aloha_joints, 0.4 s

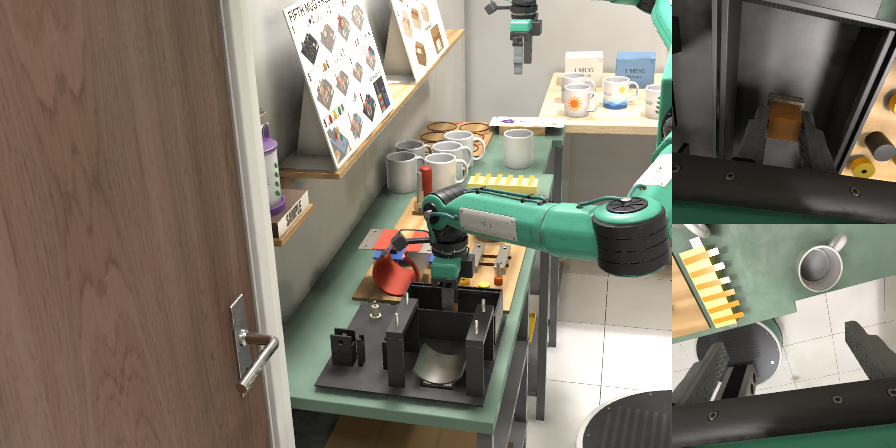R joints 137 64 -120 104 112 -98 37, 516 -397 307, 0 0 -100, 0 -100 0, 110. L joints 79 82 -89 113 85 -82 37, 472 470 47, 0 0 -100, 9 -100 0, 27. Torso joints 563. Base. Camera 69 1851 849, 38 -84 -39, -92 -38 -7
[1.384, 1.424, -1.547, 1.964, 1.483, -1.434, 0.638, 0.24, 2.395, 1.109, -2.101, 1.817, 1.956, -1.708, 0.639, 1.00, 0.563, 0.000, 0.000, 0.000]

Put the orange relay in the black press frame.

[1.365, 1.416, -1.556, 1.953, 1.472, -1.411, 0.637, 0.00, 2.392, 1.103, -2.101, 1.811, 1.957, -1.706, 0.638, 1.00, 0.562, 0.000, 0.000, 0.000]
